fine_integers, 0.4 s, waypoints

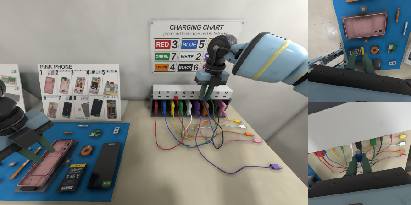R 611 -232 156, -1 0 -100, -1 -100 0, 16. L 364 320 127, 0 0 -100, 94 -34 0, 21. Base. Head 0 37. Camera 217 -1 425, 80 0 -61, 0 -100 0
61062,-23200,15634,-31401,96,173,1572,36375,31952,12696,-25702,-18004,45,2074,0,0,0,0,6505

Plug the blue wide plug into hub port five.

62306,-19871,13907,-31418,87,174,0,36377,31988,12647,-25704,-18003,52,2074,10,-4,2,0,6500
